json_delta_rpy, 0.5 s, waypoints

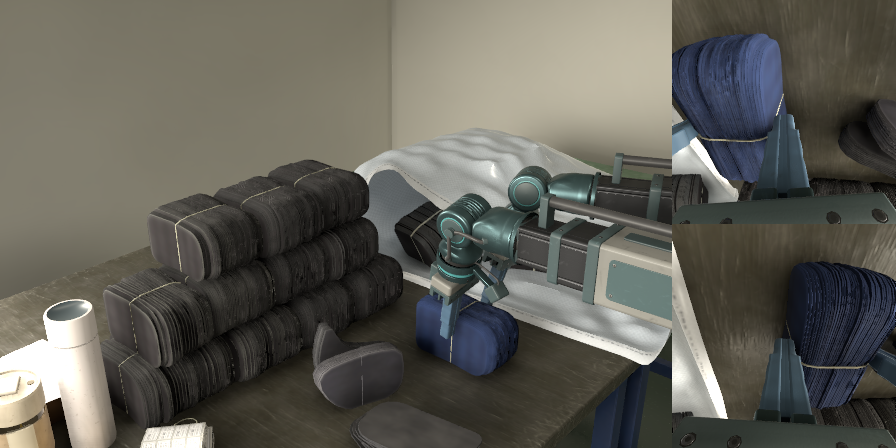R 573 39 74, 22 15 -96, -4 99 15, 0. L 576 143 75, 23 -16 -96, 3 99 -16, 0. Camera -69 1018 737, 66 -64 -39, -70 -71 -3

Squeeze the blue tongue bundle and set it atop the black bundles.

{"right": {"position": {"x": 0.3, "y": 7.1, "z": 5.4}, "rotation": {"roll": 1.2, "pitch": 0.0, "yaw": 0.3}, "grip": 0.01}, "left": {"position": {"x": 0.1, "y": -9.0, "z": 4.7}, "rotation": {"roll": -1.7, "pitch": 0.1, "yaw": -0.5}}}
